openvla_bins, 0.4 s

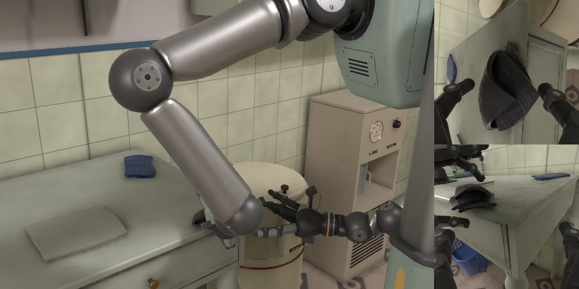R 117 186 1100, -98 -7 21, 22 -33 92, 126, tips 0 -76 144, 23 102 130, 0 74 147, -23 103 129. L 1 183 1046, -14 20 97, 34 93 -14, 80, tips 0 49 145, 23 -100 131, 0 -48 147, -23 -102 129. Camera 1393, 0 -94 -34

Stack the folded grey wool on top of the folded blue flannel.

128 128 128 128 128 128 255 128 128 128 128 128 128 128 128 128 128 128 128 127 127 127 128 128 128 140 128 123 128 128 128 128 128 132 128 128 128 128
